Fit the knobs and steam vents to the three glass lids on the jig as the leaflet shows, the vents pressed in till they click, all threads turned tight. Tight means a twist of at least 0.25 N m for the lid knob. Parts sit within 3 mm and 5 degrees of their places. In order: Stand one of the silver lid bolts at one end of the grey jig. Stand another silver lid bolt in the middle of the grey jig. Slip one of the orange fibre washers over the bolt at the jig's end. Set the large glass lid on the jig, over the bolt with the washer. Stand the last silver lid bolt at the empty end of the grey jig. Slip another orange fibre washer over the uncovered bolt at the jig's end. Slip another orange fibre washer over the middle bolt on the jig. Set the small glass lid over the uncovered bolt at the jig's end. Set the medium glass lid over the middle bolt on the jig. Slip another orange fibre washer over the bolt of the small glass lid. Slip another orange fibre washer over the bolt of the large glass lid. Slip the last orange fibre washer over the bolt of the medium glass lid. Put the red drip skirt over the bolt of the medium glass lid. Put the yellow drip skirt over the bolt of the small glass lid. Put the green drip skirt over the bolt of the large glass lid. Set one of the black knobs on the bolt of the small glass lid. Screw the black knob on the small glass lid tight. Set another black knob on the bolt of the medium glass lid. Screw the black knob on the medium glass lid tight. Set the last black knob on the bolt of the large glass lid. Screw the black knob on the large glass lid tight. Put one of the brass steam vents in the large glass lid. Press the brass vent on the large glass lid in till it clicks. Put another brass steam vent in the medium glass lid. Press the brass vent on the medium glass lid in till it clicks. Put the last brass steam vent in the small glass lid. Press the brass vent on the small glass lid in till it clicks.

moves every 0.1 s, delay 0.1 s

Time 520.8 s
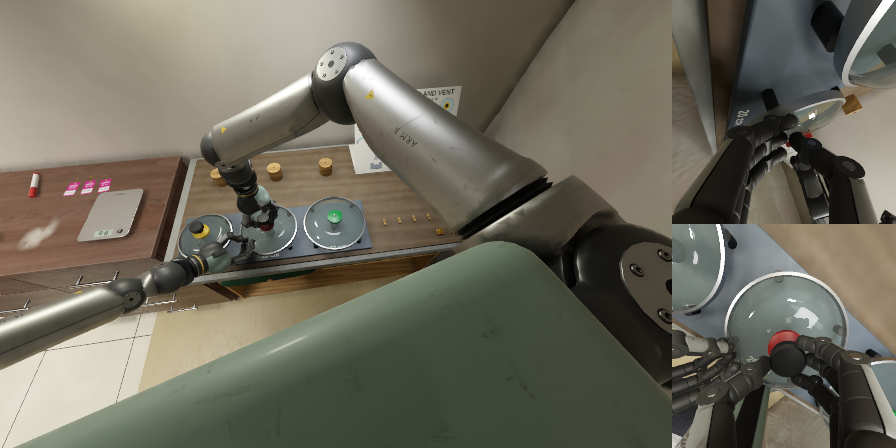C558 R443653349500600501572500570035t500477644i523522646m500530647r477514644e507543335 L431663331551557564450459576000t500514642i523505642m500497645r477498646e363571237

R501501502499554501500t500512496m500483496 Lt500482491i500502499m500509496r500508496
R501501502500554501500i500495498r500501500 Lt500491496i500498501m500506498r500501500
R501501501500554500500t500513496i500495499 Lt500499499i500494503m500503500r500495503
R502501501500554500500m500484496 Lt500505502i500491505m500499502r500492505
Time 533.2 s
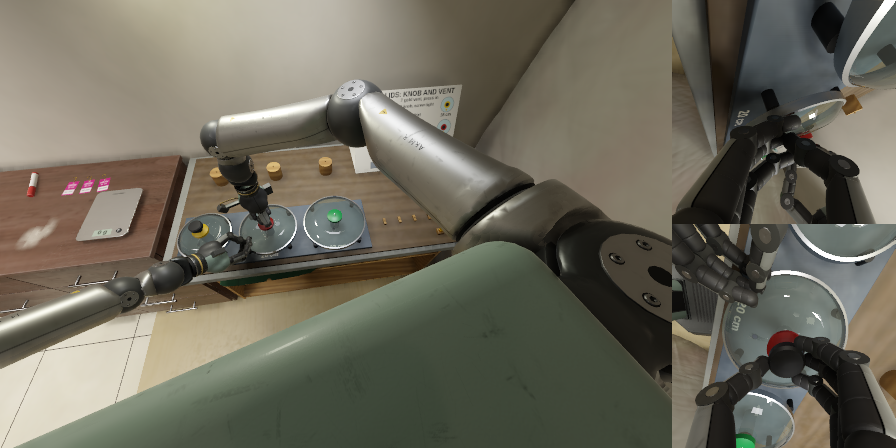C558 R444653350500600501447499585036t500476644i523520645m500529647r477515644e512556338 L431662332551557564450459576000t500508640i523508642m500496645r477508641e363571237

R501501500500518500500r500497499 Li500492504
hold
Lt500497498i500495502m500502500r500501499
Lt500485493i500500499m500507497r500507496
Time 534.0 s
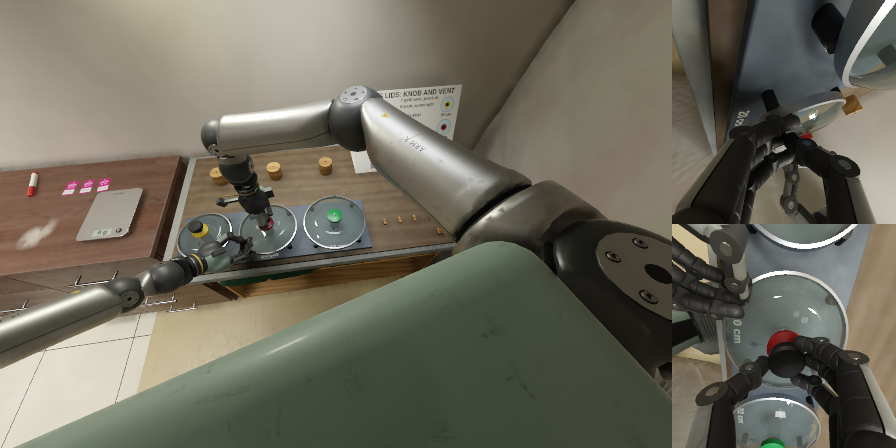C558 R444653349500600500470500595036t500476644i523520645m500529647r477514643e512558338 L431662332551557564450459576000t500508640i523508641m500497645r477508641e363571237

Lt500505501i500491504m500500501r500491504
R501501500500498500500t500500499i500501500m500501500r500502500 Lt500508502i500491504m500498502r500491504
R501501500500495500500t500499500i500501500m500501500r500502500 Li500492504m500497502r500494503
R501501500500486500500t500496500i500504500m500504500r500505501
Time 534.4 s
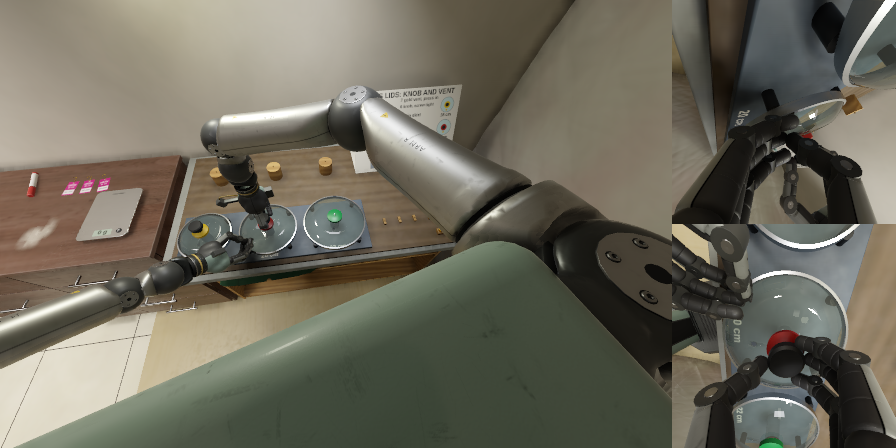C558 R444653349500600500468500595040t500474645i523521646m500531647r477514644e512558338 L431662331551557564450459576000t500512641i523506642m500497645r477502644e363571237

R502501501500468500500t500493500i500510500m500505499r500515502e498490500 Lt500494498i500496502m500502500r500502499
R502501501500454500500t500492500i500510500m500504499r500517502 Lt500484493i500501500m500507497r500508496
R501500501500449500500t500496500i500507501m500501499r500512502 Lt500477489i500504498m500511495r500512494
R501501501500448500500m500498500e496485498 Lt500482491i500502499m500510496r500509496
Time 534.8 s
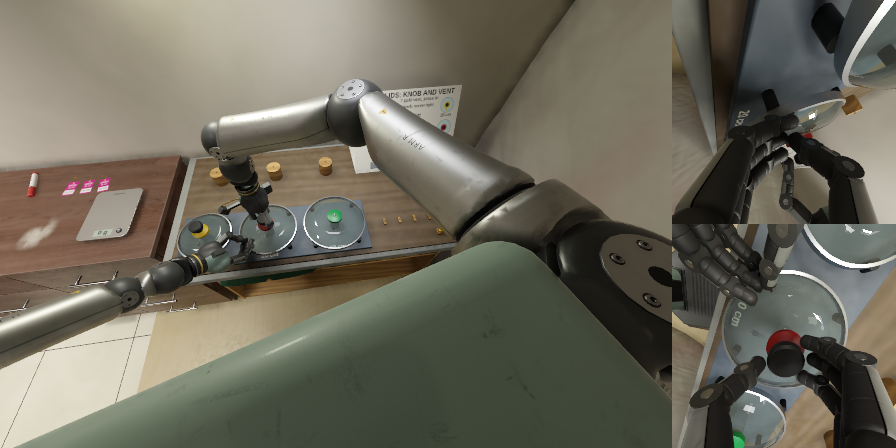C559 R444653350500600501431500572049t500468645i523529646m500534647r477525645e511555338 L431663331551558564450459576000t500511641i523507642m500498645r477501644e363571237

R501500502500447500500m500497500 Lt500491496i500499501m500506498r500501499
R501500501500447500500 Lt500499499i500495503m500503500r500495503
R501501500500448500500 Lt500505502i500492505m500500501r500491505
R500500501501448500500e493484494 Lt500508502i500491504m500498502r500491504
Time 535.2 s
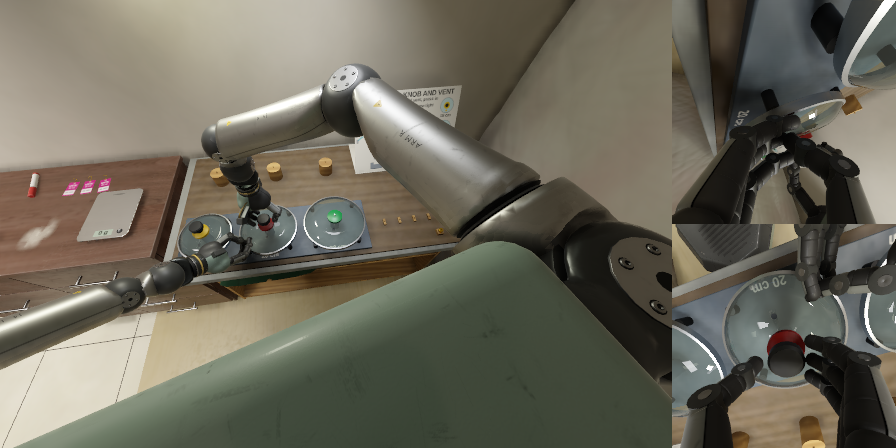C558 R444654350500600500400500501048t500467645i523532647m500533647r477531646e510549337 L431663331551557564450459576000t500508640i523507642m500497645r477507642e363571237

R500501501501448500500 Lt500506502i500492504
R500500500500448500500e495490496 Lr500497501
R500500501500447499500e497498499 Lt500495498i500496502m500502500r500502499
R500501501501447500500e499502499 Lt500484493i500501500m500507497r500508496
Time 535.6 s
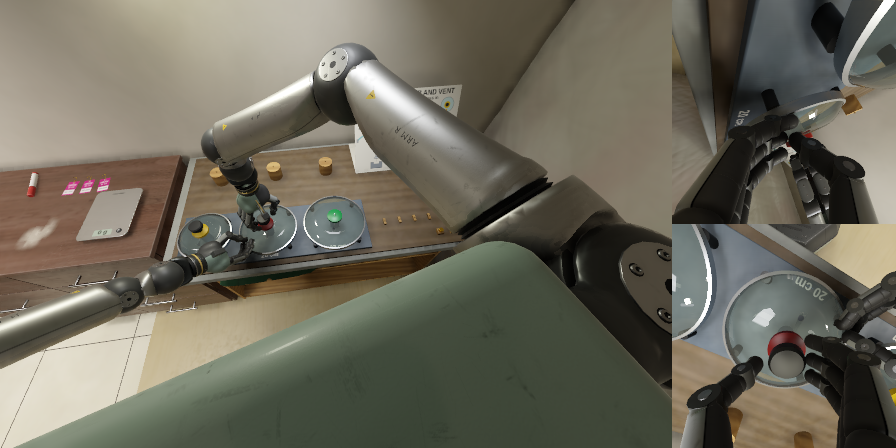C558 R444653351500600500428500430048t500467645i523532647m500532647r477531646e507543335 L431662331551557564450459576000t500515642i523506642m500497645r477499646e363571237

R500502500500447500500e499500500 Lt500477489i500504498m500511495r500511494
R500501499500448500500e497500497 Lt500482491i500502499m500509496r500509496
R499500499501447500500e498499499 Lt500491496i500498501m500506498r500502500
R500501499501447500500e499501499 Lt500499499i500494503m500503500r500495503
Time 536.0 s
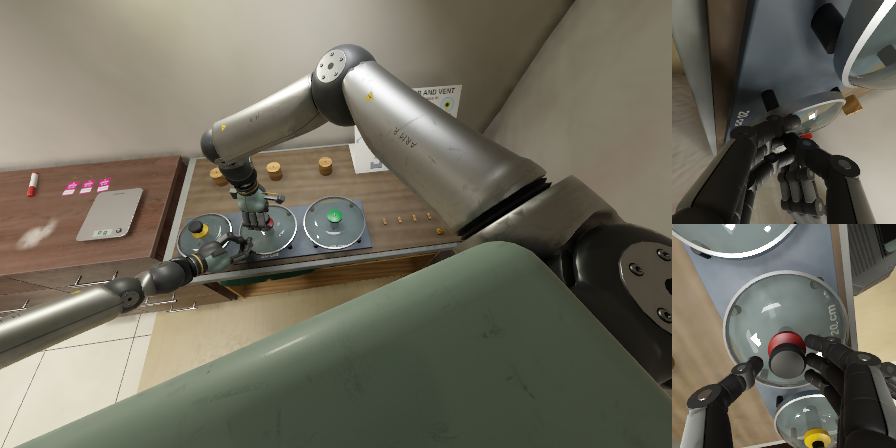C559 R443653351500600500500500400048t500467645i523532647m500532647r477531646e507543335 L431663331551557564450459576000t500508640i523509641m500497645r477508641e363571237

R501501499500448499500e498502499 Lt500505501i500491504m500500501r500491504
R501500498500447499500e498499499 Lt500508502i500492504m500498502r500491504
R500500498500447500500e499497500 Lt500506502i500492504m500497502
R501501498501448500500e500499500 Lt500502501i500494503m500499501r500498501
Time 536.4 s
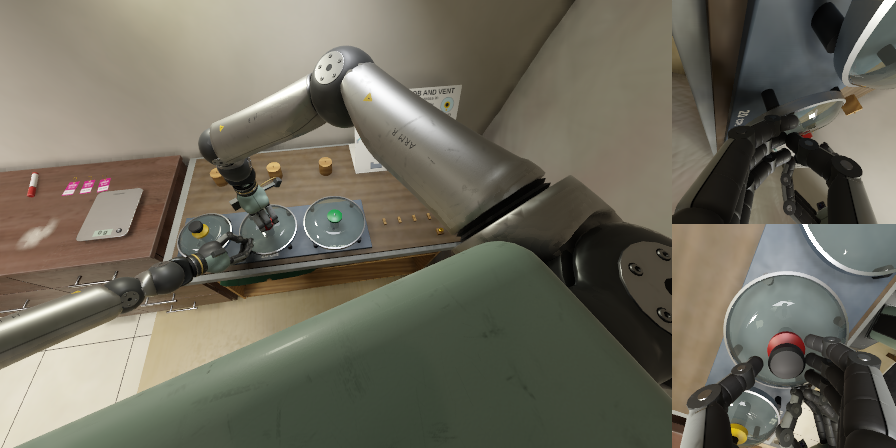C559 R443653350500600500572500430048t500467645i523532647m500532647r477531646e506543334 L431663331551557564450459576000t500512641i523506642m500497645r477502644e363571237

R502501499501448500500e501500501 Lt500490496i500498501m500504499r500505498
R502501499500448500500e501499501 Lt500480491i500503499m500510496r500510495
R502501499500447500500e500499499 Lt500479489i500504498m500511495r500511494
R502501498500447499500e499498500 Lt500487493i500501500m500507497r500505497
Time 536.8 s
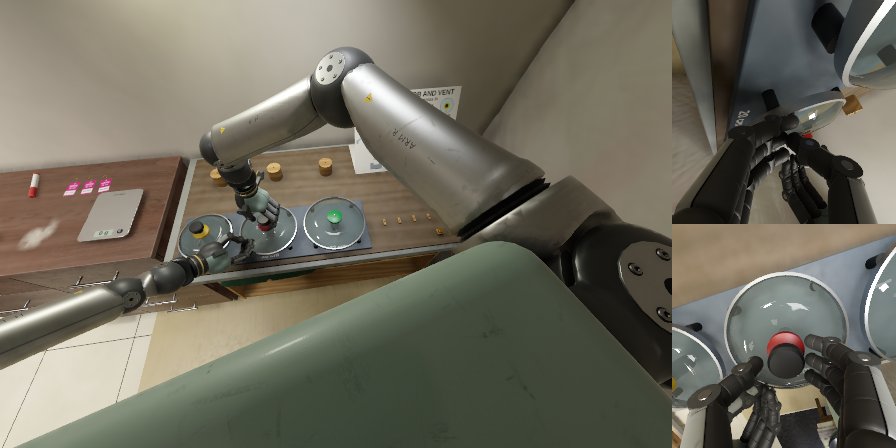C558 R443654350500600501600500501048t500467645i523532647m500532647r477531646e506543335 L431663331551558564450459576000t500510641i523507641m500498645r477503644e363571237

R502499499501447500500e501498501 Lt500495497i500497502m500504499r500498501
R502500499500448500500t500502500i500497500m500497500r500498500e501500501 Lt500502501i500493504m500501501r500493504
R503502499500447499500t500506500i500494500m500494500r500494500e500499501 Lt500508503i500490505m500498502r500490505
R502501500500456500500t500509500i500490500m500490500r500491500 Lm500497502
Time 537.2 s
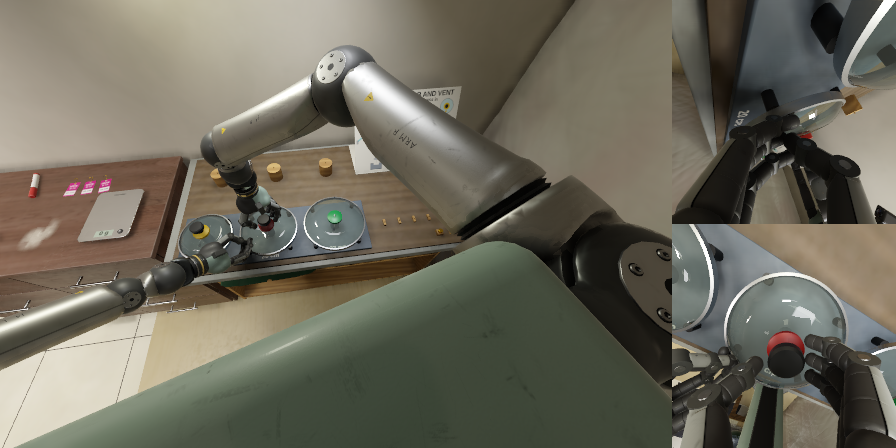C558 R443654349500600500569500572047t500467645i523531647m500532647r477531646e507543335 L431663331551557564450459576000t500509640i523507642m500497645r477506642e363571237

R501500501500476500500t500505500i500499500m500499500r500497500 L502504501
R501501499500493500500t500505499i500499499m500497499 Lt500496498i500496502m500502500r500502499
Rt500511496i500496498m500493497r500497498 Lt500485493i500501500m500507497r500508496
Rt500519493i500491497m500487496r500492497 L502503501t500478489i500504498m500511495r500511494
